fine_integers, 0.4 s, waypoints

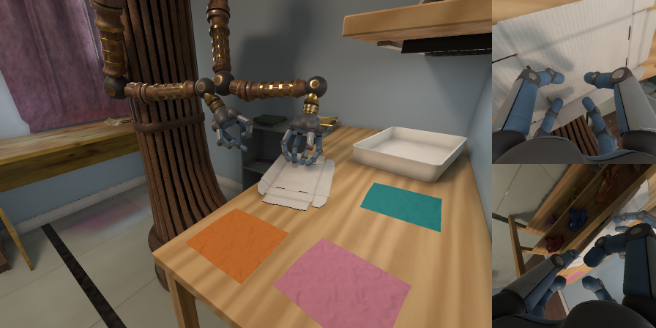R 434 -18 883, 62 8 -78, 78 3 62, 15, tips 0 0 179, 34 0 132, 0 35 132, -34 0 132. L 614 98 837, 2 -41 -91, 72 -63 30, 67, tips 0 40 179, 38 0 179, 1 -47 181, -39 0 179. Base. Camera 1010 -642 1178, -62 68 -40, 75 66 -4
43359,-1758,88317,17972,19100,7126,1529,0,-22,17875,3392,12,13228,-6,3467,13243,-3395,24,13240,61363,9793,83695,25194,10758,-2003,6732,0,3997,17895,3840,-36,17904,81,-4695,18066,-3877,-1,17882,0,0,0

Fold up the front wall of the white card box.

43016,-2224,88193,17589,19313,7321,1494,0,35,17817,3376,-8,13196,-1,3490,13225,-3414,-10,13217,62110,9462,83971,26130,9451,-1751,13058,0,6890,17899,6862,7,17907,-30,-8678,17448,-6889,-1,17890,15,-4,-1
